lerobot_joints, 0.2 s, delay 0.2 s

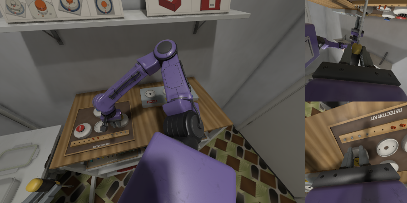R joints 131 53 37 125 -59 -75 131, 411 -231 96, -1 -1 -100, 79 61 -2, 20. L joints 79 74 76 122 14 -47 -103, 396 81 193, 0 -100 -6, 100 0 0, 29. Torso joints 803. Base. Head -62 49. Camera 86 -69 646, 30 -58 -76, -89 -46 0
{"right_j1.pos": 130.7, "right_j2.pos": 52.9, "right_j3.pos": 37.2, "right_j4.pos": 124.5, "right_j5.pos": -58.7, "right_j6.pos": -74.8, "right_j7.pos": 131.4, "right_grip.pos": 21, "left_j1.pos": 79.2, "left_j2.pos": 73.5, "left_j3.pos": 76.1, "left_j4.pos": 121.8, "left_j5.pos": 13.9, "left_j6.pos": -47.2, "left_j7.pos": -102.8, "left_grip.pos": 30, "t1.pos": 803.4, "forward.pos": 0.0, "left.pos": 0.0, "turn_left.pos": 0.0, "pan.pos": -62.5, "tilt.pos": 49.1}

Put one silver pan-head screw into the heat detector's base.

{"right_j1.pos": 122.7, "right_j2.pos": 42.7, "right_j3.pos": 42.2, "right_j4.pos": 119.7, "right_j5.pos": -60.6, "right_j6.pos": -68.4, "right_j7.pos": 132.2, "right_grip.pos": 21, "left_j1.pos": 79.1, "left_j2.pos": 73.4, "left_j3.pos": 76.1, "left_j4.pos": 121.8, "left_j5.pos": 13.9, "left_j6.pos": -47.1, "left_j7.pos": -103.0, "left_grip.pos": 0, "t1.pos": 804.5, "forward.pos": 0.0, "left.pos": 0.0, "turn_left.pos": 0.0, "pan.pos": -62.5, "tilt.pos": 49.1}
